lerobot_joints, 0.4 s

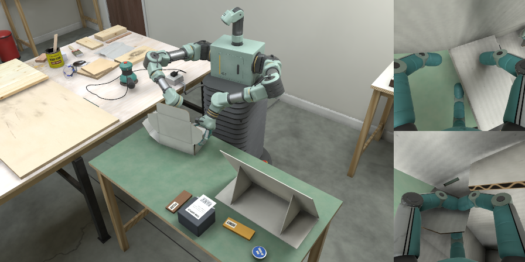R joints 102 24 -121 97 -122 72 117, 578 -135 14, 31 -7 -95, -47 86 -21, 0, tips 0 -8 128, 5 1 127, -11 -1 138. L joints 106 27 -119 112 -137 58 8, 567 59 77, 51 -25 -82, 12 -93 36, 62, tips 0 41 139, 32 -19 139, -33 -20 139. Torso joints 282. Base. Camera 1721 837 1236, -65 -44 -62, -53 85 -4
{"right_j1.pos": 101.8, "right_j2.pos": 23.8, "right_j3.pos": -121.0, "right_j4.pos": 96.6, "right_j5.pos": -122.1, "right_j6.pos": 72.2, "right_j7.pos": 117.3, "right_grip.pos": 0, "right_thumb_x.pos": 0.0, "right_thumb_y.pos": -8.3, "right_thumb_z.pos": 127.5, "right_index_x.pos": 4.6, "right_index_y.pos": 1.4, "right_index_z.pos": 127.3, "right_middle_x.pos": -11.1, "right_middle_y.pos": -0.8, "right_middle_z.pos": 137.9, "left_j1.pos": 105.9, "left_j2.pos": 27.4, "left_j3.pos": -118.6, "left_j4.pos": 111.8, "left_j5.pos": -136.9, "left_j6.pos": 58.0, "left_j7.pos": 7.8, "left_grip.pos": 43, "left_thumb_x.pos": 0.0, "left_thumb_y.pos": 41.1, "left_thumb_z.pos": 138.8, "left_index_x.pos": 32.3, "left_index_y.pos": -18.7, "left_index_z.pos": 138.9, "left_middle_x.pos": -32.6, "left_middle_y.pos": -19.7, "left_middle_z.pos": 138.9, "t1.pos": 281.7, "forward.pos": 0.0, "left.pos": 0.0, "turn_left.pos": 0.0}

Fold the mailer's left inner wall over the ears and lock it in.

{"right_j1.pos": 100.9, "right_j2.pos": 23.7, "right_j3.pos": -121.3, "right_j4.pos": 95.9, "right_j5.pos": -121.7, "right_j6.pos": 72.1, "right_j7.pos": 116.8, "right_grip.pos": 9, "right_thumb_x.pos": 0.0, "right_thumb_y.pos": 4.8, "right_thumb_z.pos": 119.1, "right_index_x.pos": -11.2, "right_index_y.pos": -6.9, "right_index_z.pos": 111.7, "right_middle_x.pos": 23.4, "right_middle_y.pos": -13.3, "right_middle_z.pos": 100.8, "left_j1.pos": 109.1, "left_j2.pos": 17.3, "left_j3.pos": -123.8, "left_j4.pos": 107.8, "left_j5.pos": -135.3, "left_j6.pos": 66.3, "left_j7.pos": 7.1, "left_grip.pos": 40, "left_thumb_x.pos": 0.0, "left_thumb_y.pos": 35.4, "left_thumb_z.pos": 134.6, "left_index_x.pos": 32.3, "left_index_y.pos": -18.5, "left_index_z.pos": 139.1, "left_middle_x.pos": -32.8, "left_middle_y.pos": -18.9, "left_middle_z.pos": 139.9, "t1.pos": 281.4, "forward.pos": 0.0, "left.pos": 0.0, "turn_left.pos": 0.0}
